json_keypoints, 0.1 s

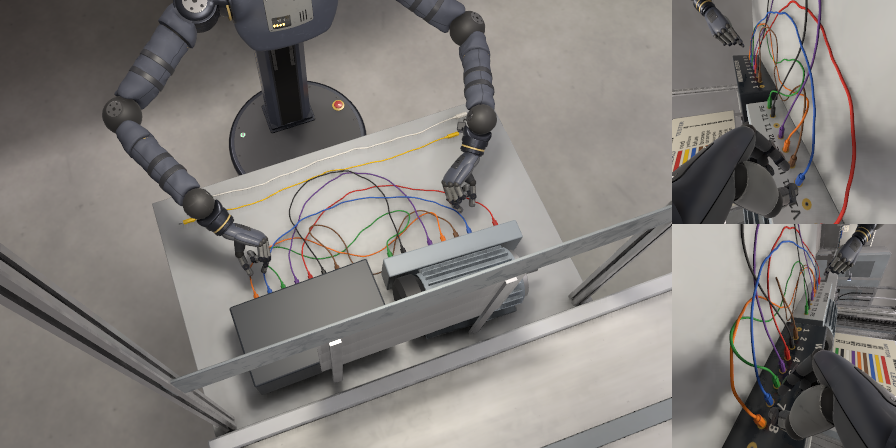R 705 -287 89, 76 -12 -63, 12 99 -5, 8, tips 15 30 125, 15 63 126, 7 44 74, -10 41 66, -21 39 60. L 718 268 88, 76 11 -64, -10 99 5, 8, tips 15 -31 124, 15 -63 125, 6 -43 74, -10 -40 66, -22 -39 60. Base. Camera 1278 -254 1688, -36 11 -93, 33 94 -2
{"right": {"points": [613.1, -272.0, 165.3, 703.0, -301.0, 90.0, 706.3, -272.9, 88.5], "thumb": [15.5, 30.1, 124.8], "index": [15.5, 63.0, 125.7], "middle": [6.5, 43.8, 73.8], "ring": [-10.0, 40.6, 65.7], "little": [-21.5, 39.3, 59.7]}, "left": {"points": [626.2, 254.7, 164.7, 716.5, 281.2, 89.0, 719.3, 253.8, 87.7], "thumb": [14.8, -30.6, 124.0], "index": [15.4, -63.2, 125.5], "middle": [6.2, -43.3, 73.8], "ring": [-9.6, -40.4, 65.6], "little": [-21.5, -38.8, 59.7]}, "base": [0.0, 0.0, 0.000]}

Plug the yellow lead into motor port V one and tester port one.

{"right": {"points": [591.3, -271.2, 170.8, 676.3, -312.4, 95.6, 683.9, -285.6, 94.6], "thumb": [15.6, 30.2, 124.9], "index": [15.4, 62.9, 125.7], "middle": [6.5, 43.8, 73.6], "ring": [-10.1, 41.1, 65.2], "little": [-20.9, 39.5, 59.1]}, "left": {"points": [602.0, 248.3, 168.5, 688.4, 287.5, 93.7, 695.5, 260.6, 93.0], "thumb": [14.8, -30.4, 124.0], "index": [15.8, -62.9, 125.5], "middle": [6.1, -43.3, 73.8], "ring": [-9.6, -40.5, 65.7], "little": [-21.4, -38.8, 59.7]}, "base": [-0.1, 0.0, 0.000]}
